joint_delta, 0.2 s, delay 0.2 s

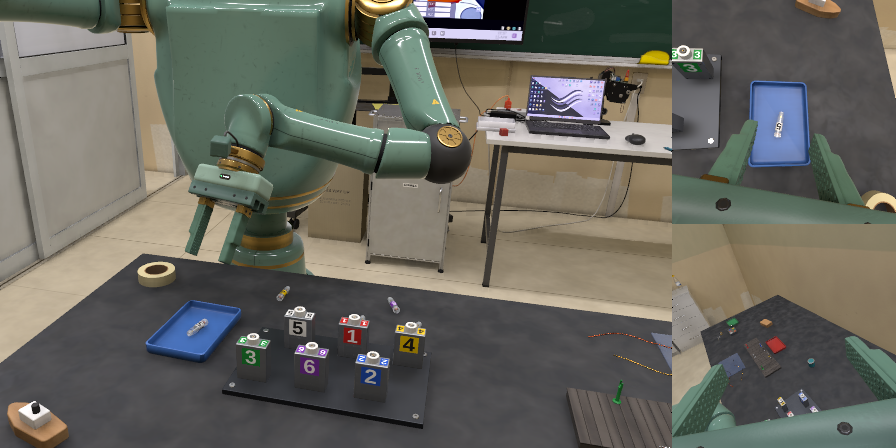R joints 95 30 -53 121 -131 70 18, 440 38 554, 48 83 -28, 86 -51 -2, 110. L joints 51 28 -76 122 53 -106 -82, 430 41 119, 55 -18 -81, -30 -95 0, 50. Torso joints 363. Camera 1146 332 467, -92 -14 -37, -16 99 3

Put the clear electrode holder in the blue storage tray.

done
